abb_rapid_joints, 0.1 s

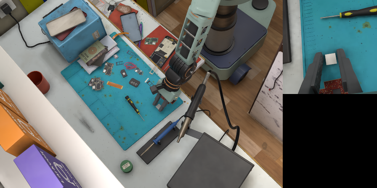R joints -35 74 -12 90 -145 19 1, 663 235 784, 62 -2 -78, -4 -100 0, 24. Torso joints 266. Camera 917 658 2048, -18 -37 -91, -73 67 -12
MoveAbsJ [-35.1,74.1,-11.9,90.1,-145.0,18.8,0.6], vmax, fine, tool0;
g_MoveTo 24.0;
Set_torso [265.7];

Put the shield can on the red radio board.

MoveAbsJ [-35.2,74.2,-11.9,90.1,-144.9,18.9,0.7], vmax, fine, tool0;
g_MoveTo 14.0;
